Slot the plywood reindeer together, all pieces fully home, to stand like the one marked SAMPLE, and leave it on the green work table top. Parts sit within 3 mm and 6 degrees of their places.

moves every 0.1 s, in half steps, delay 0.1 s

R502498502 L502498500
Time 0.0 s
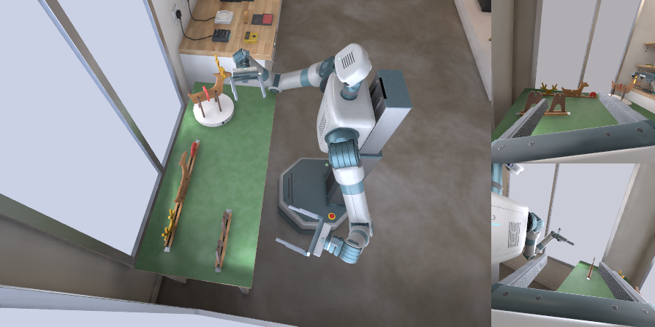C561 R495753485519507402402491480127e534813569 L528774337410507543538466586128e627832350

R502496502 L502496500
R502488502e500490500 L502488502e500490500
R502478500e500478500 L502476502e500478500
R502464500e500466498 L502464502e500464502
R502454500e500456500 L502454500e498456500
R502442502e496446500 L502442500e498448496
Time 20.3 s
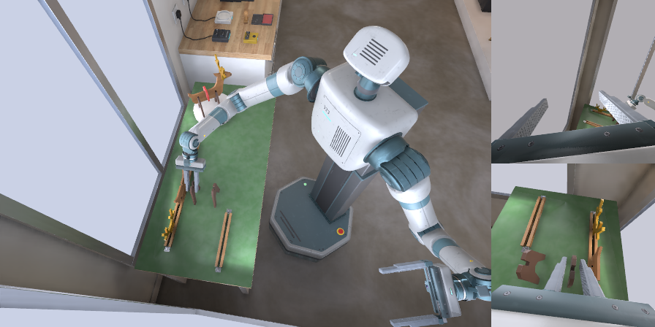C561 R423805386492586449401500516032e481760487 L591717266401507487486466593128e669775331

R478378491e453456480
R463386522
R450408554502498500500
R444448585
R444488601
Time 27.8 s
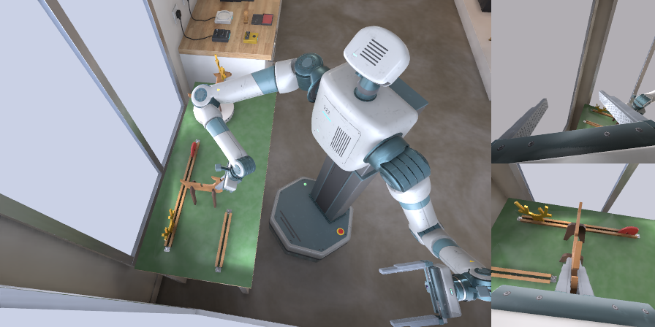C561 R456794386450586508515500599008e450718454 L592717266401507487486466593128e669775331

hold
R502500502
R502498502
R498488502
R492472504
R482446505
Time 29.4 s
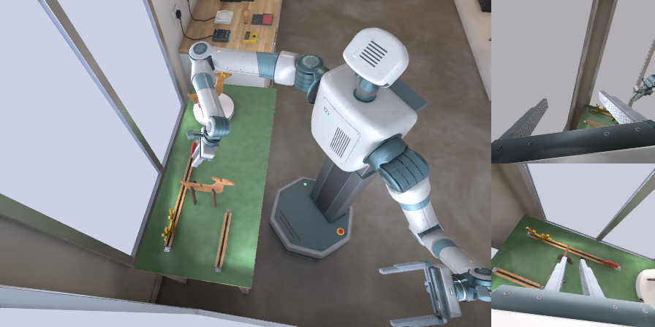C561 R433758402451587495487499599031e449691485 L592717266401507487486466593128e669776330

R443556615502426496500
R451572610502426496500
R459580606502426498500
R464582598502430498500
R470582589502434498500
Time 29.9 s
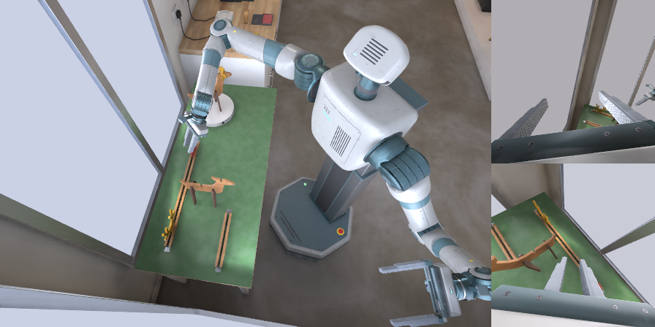C561 R420773428465589471434498575031e471692525 L591717266401507487486466593128e669775331

R476580581500440498500
R479580577500442498500
R483578573502444500500
R485584573502446500500
R487592575502448500500
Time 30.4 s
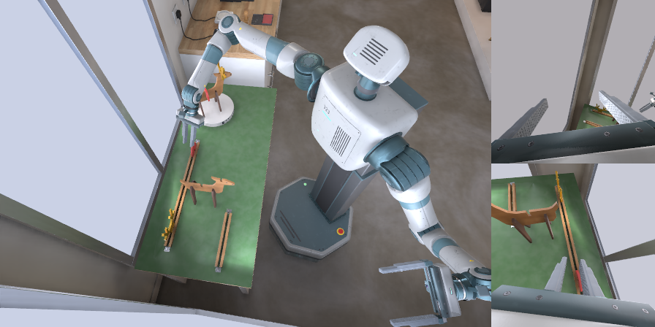C561 R416791445482590460408499540031e477694531 L591717266401507487486466593128e669775331

R487600575502454498500
R489604573502462500500e485532479
R495604564502472500500e485536477
R500598554e485536477
R502584542
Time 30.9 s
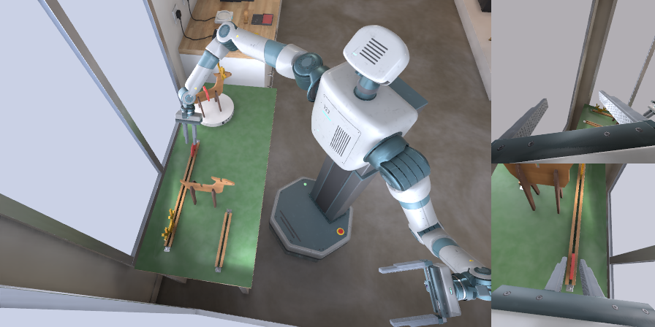C561 R413813460494590457401500515031e474702527 L591717266401507487486466593128e668775331

R503568530
R505550520
R505534512
R502518508
R502506504500498500500
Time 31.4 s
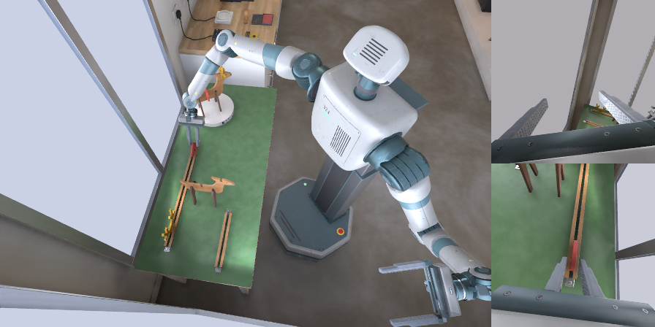C561 R414825464494590458401500514031e473707524 L591717266401507487486466593128e669775331

hold
hold
R502498500
hold
R502498500500500502468
hold
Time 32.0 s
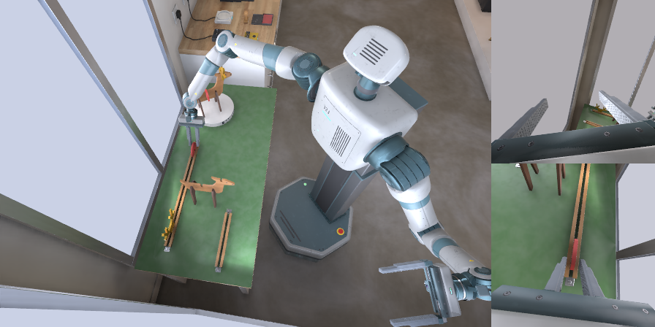C561 R414825464494590458401500513010e473707524 L591717266401507487486466593128e669775331

hold
hold
R502492500
R502484500
R502464500
R502440498
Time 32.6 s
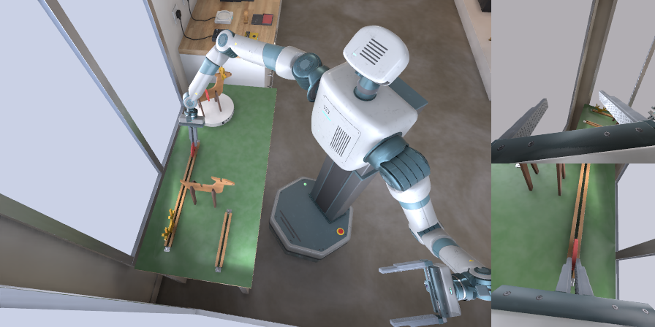C561 R414824464494590458401499513008e473706525 L591717266401507487486466593128e669775331

R507416486
R514398463500500498500
R525394437
R532398413
R537408396
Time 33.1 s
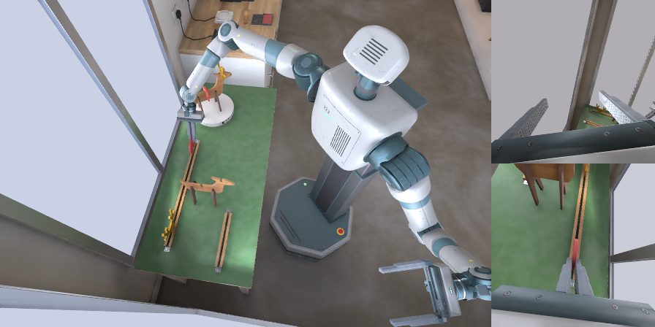C561 R416805458494591458401500514008e476698530 L591717267401507487486467593128e669775331

R541418388e481478483
R543426382
R545434378
R547440376
R547446374
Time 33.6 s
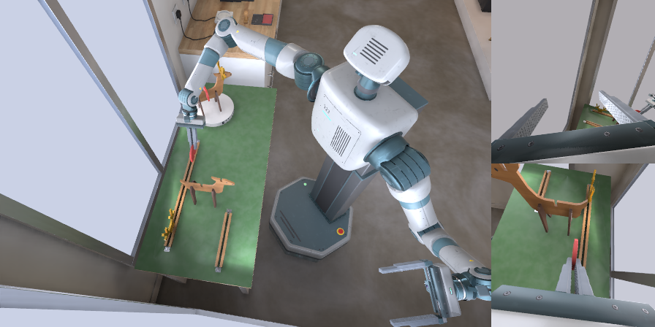C561 R423790436494591458401500514008e472694527 L591717266401507487486466593128e668775331

R546452372e449494434
R544460372e447496426
R543470380e449496424
R539480390e453502422
R534494410
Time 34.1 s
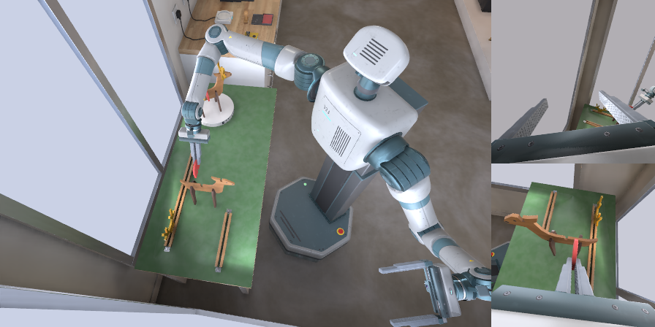C561 R432781408494591458401500514008e462694513 L591717266401507487486466593128e669775331

R525512435
R518522459
R509524482
R504516494
R502508502
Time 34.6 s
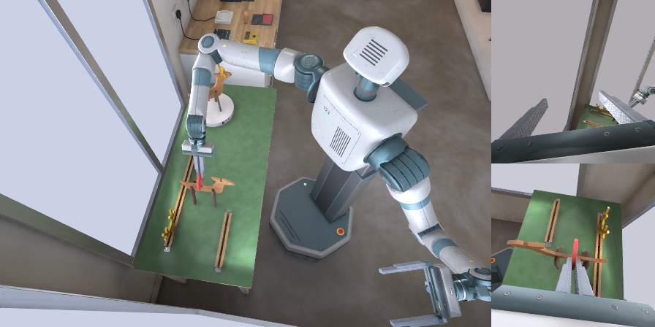C561 R437784394494591458401500514008e456696502 L591717266401507487486466593128e669775330

R502502502
hold
hold
R500500502500502502500
R500506502
R500524504
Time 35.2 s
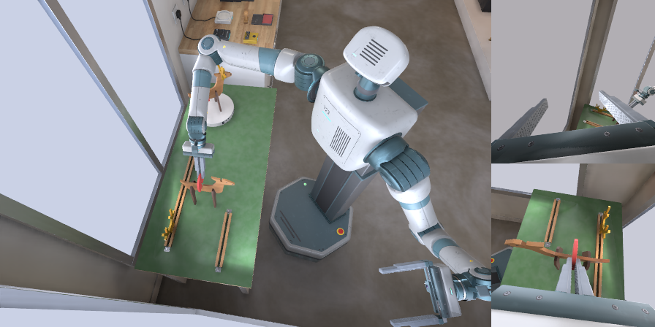C561 R437785394494590458401500514008e456697502 L591717266401507487486466593128e669775330

R502540502
R502542502
R502532502
R502516500
hold
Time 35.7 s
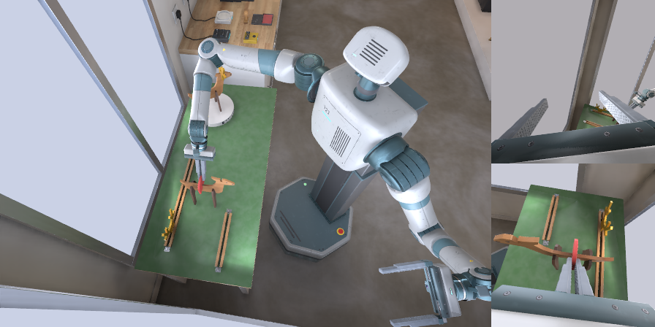C561 R437791395493590458401500514008e456700501 L591717266401507487486466593128e669775330

hold
hold
R500516502
R500530502e498508492
R502534502
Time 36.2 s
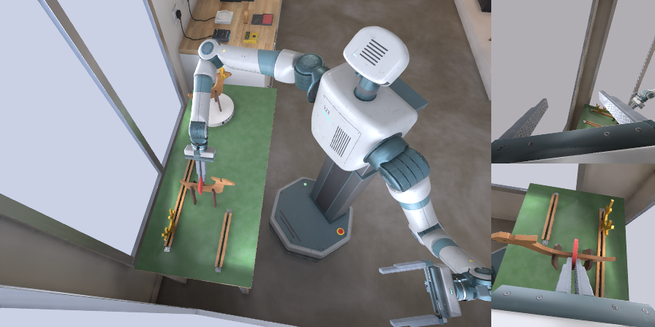C561 R437794394493590458401500514008e456701501 L591717266401507487486466593128e669775330

R502522500498502500524
hold
hold
R500498502500500502500
R500496502
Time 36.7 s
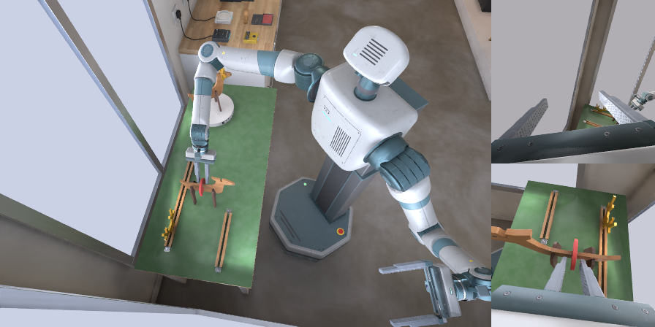C561 R437798395493590457401500515032e456702500 L591717266401507487486466593128e669775331

R500488498
R502474492
R499452484
R495434476
R477426467
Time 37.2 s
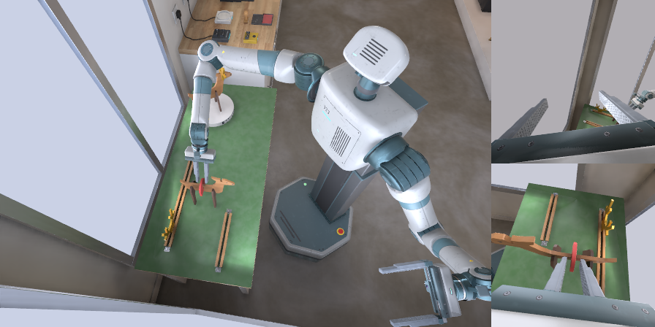C561 R436791392493590457401499515032e455700499 L591717266401507487486466593128e669775331

R456430462
R426452453498500500500e478478451
R404476448496500500500e477494441
R391506443494500500500e477510429
R393532441492500500500e478530419
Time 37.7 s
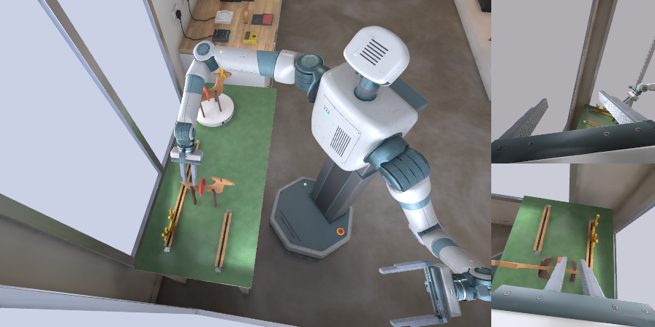C561 R420783382493590456401500515032e451697489 L591717266401507487486466593128e669775331

R403556438
R415572438494500502500
R431586435494500504500
R447598434494500504500
R463604436494500504500
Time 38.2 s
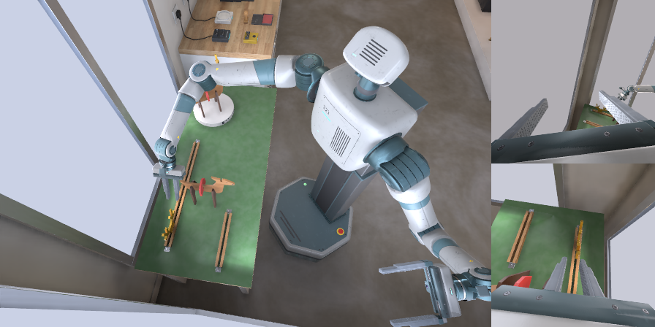C561 R404796370494588452401500514032e448706473 L591717266401507487486466593128e669775331

R475604439
R486594447
R492584454
R496568464
R499554470
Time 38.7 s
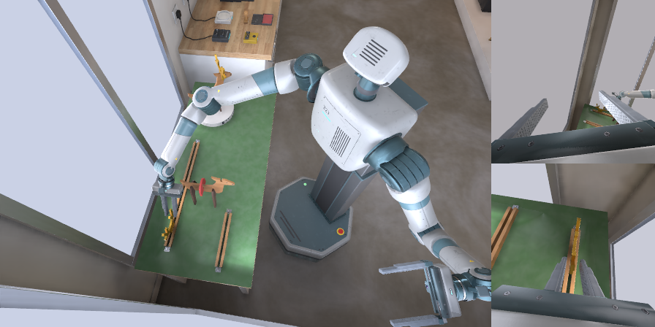C561 R399818357493587451401500514032e451724451 L591717266401507487486466593128e669775331

R499538480
R499526488
hold
hold
hold
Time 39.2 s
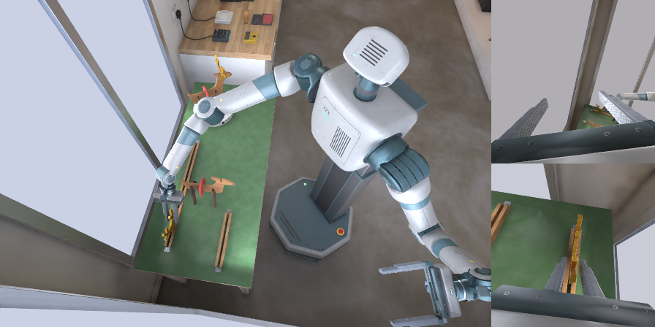C561 R398823354492587451401499514032e453728445 L592717266401507487486466593128e669775331

hold
R500498502500500500468
hold
hold
hold
R500492502
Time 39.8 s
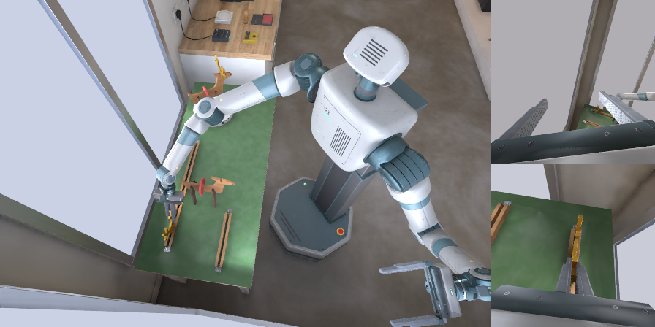C561 R398823354493587451401500514008e454728445 L592717266401507487486466593128e669775331

R500484502
R500464502
R500440502
R502412502
R504390504
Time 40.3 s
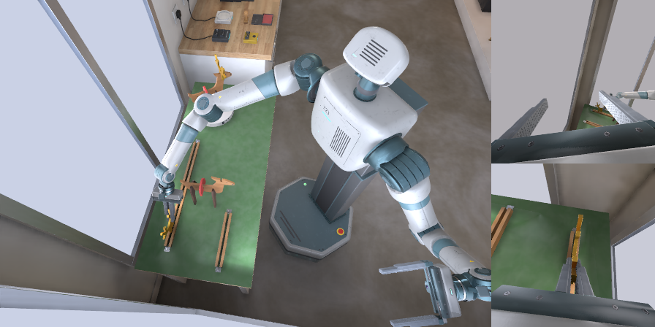C561 R398815354492587451401499514008e451722449 L591717266401507487486466593128e669775331

R512372507e474416547
R521364513e476410553
R537364522e481408565
R551370530
R566378539
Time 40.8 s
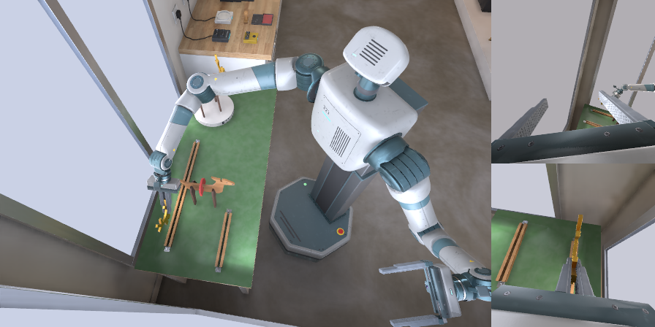C561 R402790356491587451401499515008e447707459 L591717266401507487486466593128e669775331

R576388547
R588398554
R597408558
R605420563e516448585
R609430565
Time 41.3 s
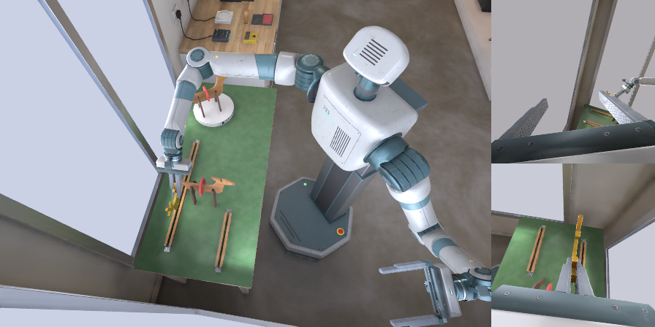C561 R421766367491586451401498515008e448690481 L591717266401507487486466593128e669775331

R615440569
R619450569
R619458571500500498500
R619470571e529490573
R613482567e529492565 Le500500498
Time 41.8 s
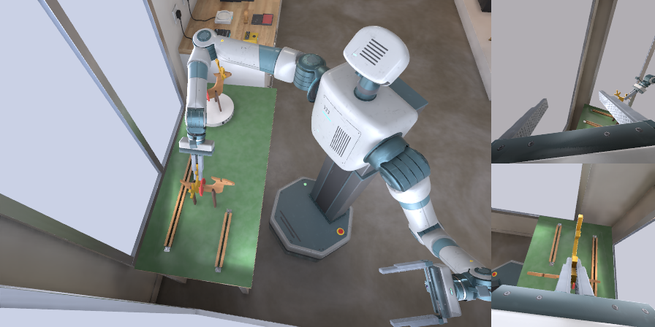C561 R445756382491586450401499515008e454685499 L591717266401507487486466593128e668775331

R603496562e526498555
R584512550e522510543
R564522537e513516529
R541530522e507514514
R521528511e502510504
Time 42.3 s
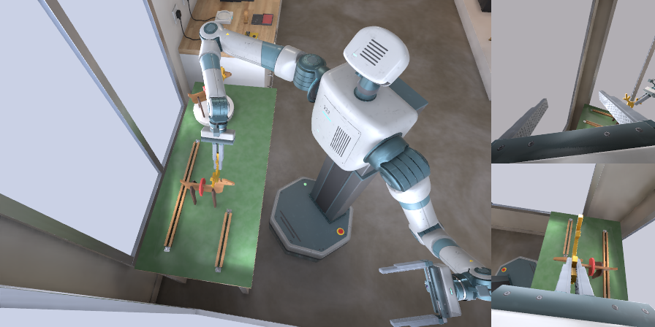C561 R462758391492586450401499515008e458686508 L592717266401507487486466593128e669775330

R508520506e500508500
R502510502e500506500
Re500502500
hold
hold
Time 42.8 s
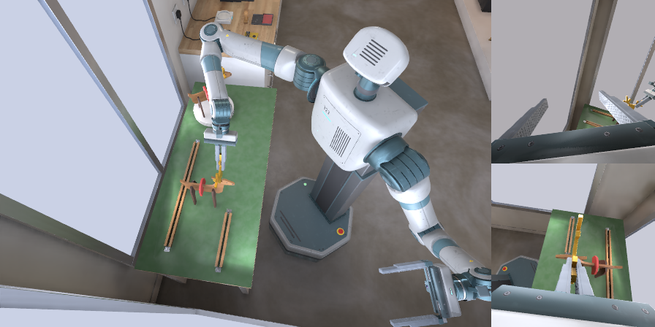C561 R463760392492587451401500515008e459687508 L591717266401507487486466593128e669775331

hold
R502506500
R502514500
R504524500500500498500
R502530502
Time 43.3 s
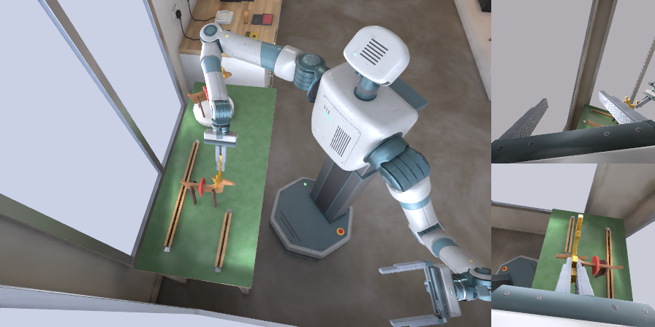C561 R463763392492587451401500515008e458688508 L591717266401507487486466593128e669775331

R502530502
R502524502
R502514502
hold
hold
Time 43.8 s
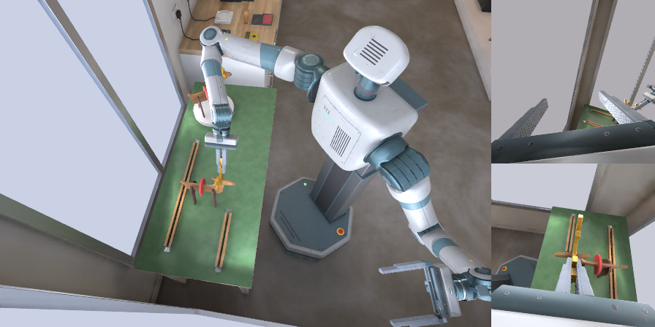C561 R463768392493587451401500515008e458691507 L591717266401507487486466593128e669775331

hold
R502508500
R502518500
R502520500
R502512502500500500523
R502504502
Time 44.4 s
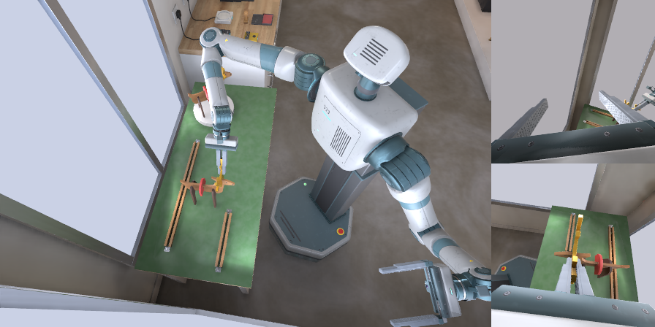C561 R463770391493587451401501515008e458692507 L591717266401507487486466593128e669775331

hold
hold
R502498502
R502492508
R503486520
R506472538
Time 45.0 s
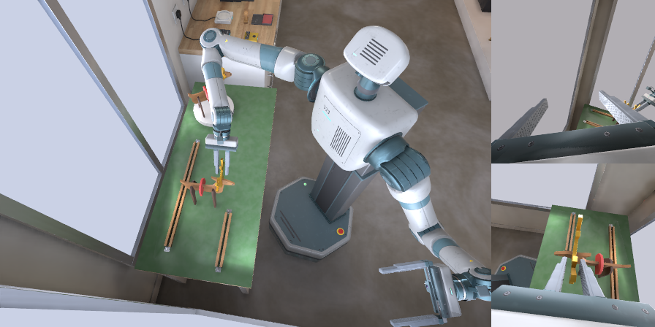C561 R463770392493587451401500515031e459692508 L591717266401507487486466593128e669775331

R509460560
R506454582
R500456600
R491468609
R483482609
